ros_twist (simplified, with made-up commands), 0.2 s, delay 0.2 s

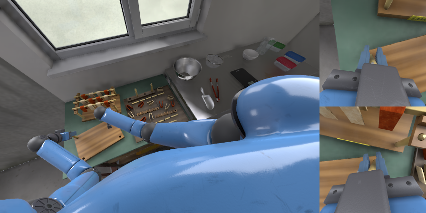R 578 205 82, 45 12 -89, 25 -97 0, 18. L 527 460 83, 46 -11 -88, -23 -97 0, 18. Base. Camera 92 -26 827, 47 -19 -86, -38 -92 0

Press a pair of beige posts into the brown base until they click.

right_twist: {linear: {x: -0.003, y: 0.000, z: -0.053}, angular: {x: 0.00, y: 0.00, z: 0.00}}
right_gripper: {position: 0.000}
left_twist: {linear: {x: -0.001, y: -0.001, z: -0.054}, angular: {x: 0.00, y: 0.00, z: 0.00}}
left_gripper: {position: 0.000}
cmd_vel: {linear: {x: 0.000, y: 0.000}, angular: {z: 0.00}}
